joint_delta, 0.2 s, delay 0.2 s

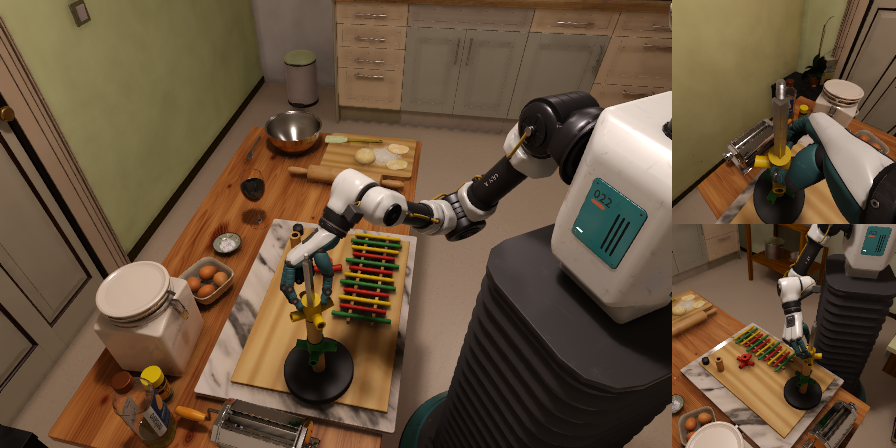R joints 3 24 130 34 -80 45, 454 -215 1038, 13 54 -83, 97 -23 1, 30, tips 15 23 124, 24 68 125, 7 68 125, -10 42 56, -22 41 51. Torso joints 432. Base. Camera 573 282 1712, -24 -69 -69, -93 36 -3

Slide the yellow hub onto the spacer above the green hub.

R489493491493515489485t501509499i500495499m499496499r500499500l500500500 B500500500
